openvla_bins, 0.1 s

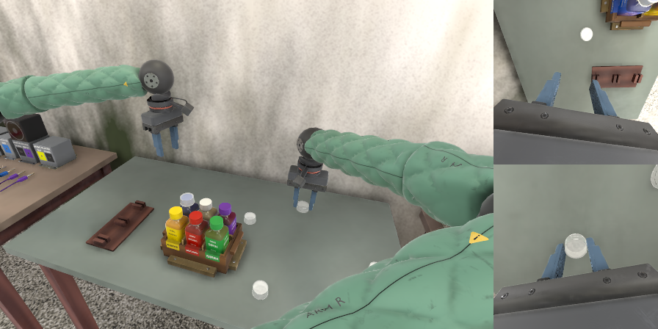R 176 124 797, -2 86 50, -96 -16 24, 36. L -240 -49 777, -2 87 50, -53 42 -74, 50. Camera 556, 2 -86 -50

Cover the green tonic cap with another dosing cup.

114 124 116 128 128 128 73 123 124 135 129 138 134 116
